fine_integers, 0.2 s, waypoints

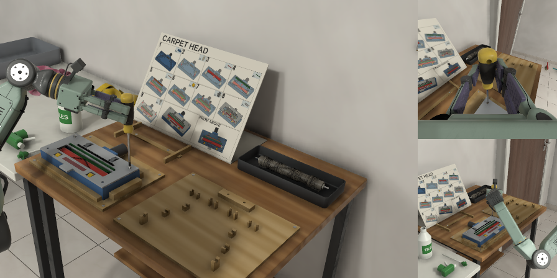R 679 146 210, 55 -78 -28, -82 -58 -1, 33. Base. Camera 20 -667 706, 68 55 -48, 65 -76 4
67860,14609,20963,19070,-9994,14372,3305,0,0,0

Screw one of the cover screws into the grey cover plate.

67908,14522,20663,20687,-10830,12535,2759,-3,1,1
